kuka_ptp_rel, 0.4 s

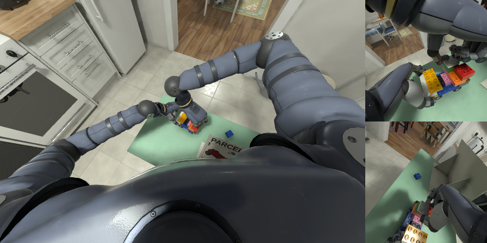R joints 79 24 -108 110 97 -99 -136, 325 -130 107, 0 0 -100, -70 -71 0, 1, tips 18 35 105, 19 58 107, 6 43 73, -10 40 65, -21 39 59. L joints 37 29 -73 109 42 -50 36, 373 -60 56, -26 -27 -93, -71 70 0, 58, tips 15 -11 124, 23 -84 125, 6 -84 125, -10 -42 56, -22 -41 51. Torso joints 707. Base. Head -13 67. Camera 107 -12 654, 38 -8 -92, -22 -98 0

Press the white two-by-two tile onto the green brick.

R: PTP_REL {A1 -0.37, A2 -0.28, A3 -0.17, A4 -0.50, A5 -0.35, A6 0.19, A7 -0.15}
R: GRIP(4.6)
L: GRIP(43.7)
L: SET_thumb({thumb_x -1.6, thumb_y -0.6, thumb_z -0.2})
L: SET_little({little_x -0.7, little_y -0.8, little_z -1.8})
